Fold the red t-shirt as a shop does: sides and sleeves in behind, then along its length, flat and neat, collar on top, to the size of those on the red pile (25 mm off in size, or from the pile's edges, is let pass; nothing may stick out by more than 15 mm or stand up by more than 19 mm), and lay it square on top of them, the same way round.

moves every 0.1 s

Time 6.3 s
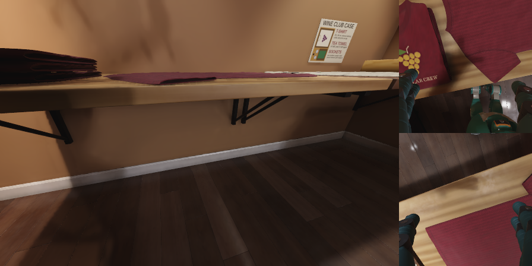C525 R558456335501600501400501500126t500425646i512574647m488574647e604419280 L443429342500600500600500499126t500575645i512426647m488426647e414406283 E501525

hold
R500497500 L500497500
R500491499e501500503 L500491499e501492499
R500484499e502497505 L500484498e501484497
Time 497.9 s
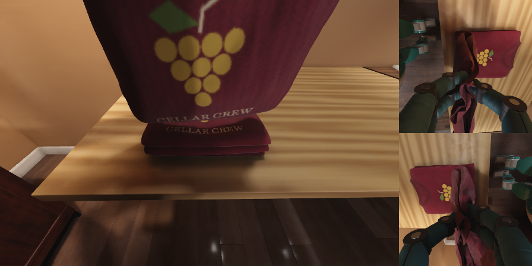C542 R528464295483598511499511401001t500487646i512506647m488505647e605434267 L474464295521597510501489599000t500512646i512496647m488496647e395426263 E500542

R502509489 L501507489
R501511490 L501508490
R500512494 L500510494
R500513497 L500512497
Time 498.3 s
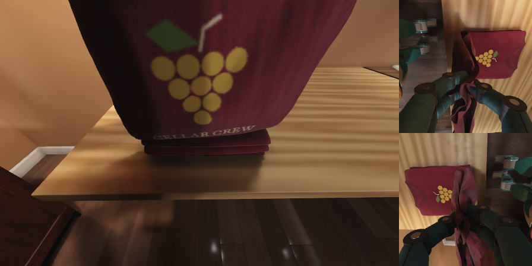C542 R529469291483598511499511401001t500487646i512506647m488505647e607436266 L475467291521597510500489599000t500512646i512496647m488496647e393427263 E500542

R500514499 L500513499
R501513500 L500513500
R501512503 L500512503
R500511507 L500511507500499500500
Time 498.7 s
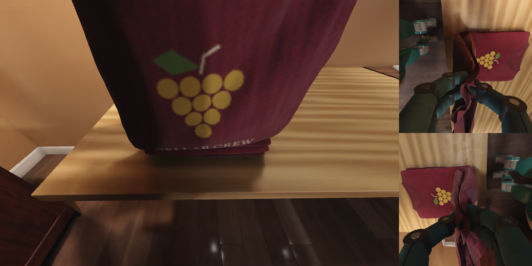C542 R529474291483598510499510401001t500487646i512506647m488505647e609439266 L475473291521597510501489599000t500512646i512496647m488496647e392429263 E500542

R500510510500501500500 L500510510
R500509512 L500509512500499500500
R500508512500501500500 L500508511500499500500
R500508511 L500508511500499500500
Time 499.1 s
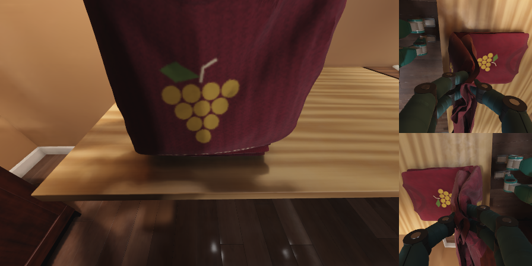C542 R529479296483598510498510401001t500487646i512506647m488505647e608441267 L475477296521597510499490599000t500512646i512496647m488496647e393431265 E500542

R500509510500501500500 L500509511500499500500
R500510510 L500510511500499500500
R500509511500501500500 L500509511500499500500
R500509511500501499500 L500509510500499500500
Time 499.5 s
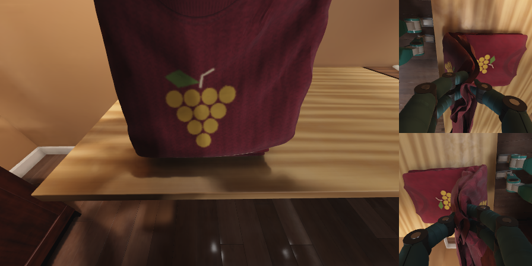C542 R529483300483598510497510401001t500487646i512506647m488505647e607444269 L474481301521597510498490599000t500512646i512496647m488496647e394434267 E500542

R500509510500501499500 L500509510500499501500
R500509510 L500510511499499501500
R501509510500501500500 L500509511
R500510511499501499500 L500509511499498500500
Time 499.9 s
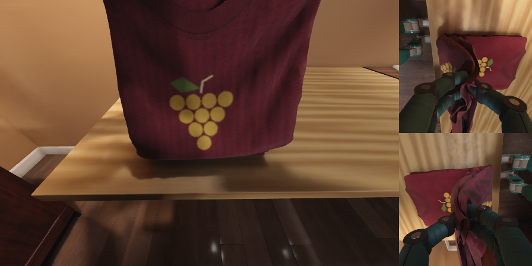C542 R529487305484598510495509401001t500487646i512506647m488505647e606446270 L474485305519598509496491600000t500512646i512496647m488496647e396436269 E500542

R500509510 L500509510
R500509510499501499500 L500509510499499501500
R500509510 L500509511499499501500
R500509510499501499500 L500509511499498501500
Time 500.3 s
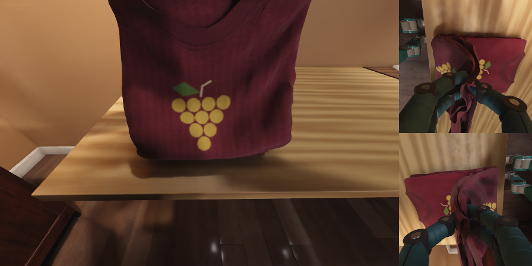C542 R529491309485599509494508400001t500487646i512506647m488505647e604448272 L474489310518598508495493600000t500512646i512496647m488496647e398439271 E500542

R499508510 L499509510
R499507509499500499500 L499508508499499501500
R500506507 L500506507
R500504505499500500500 L500505505
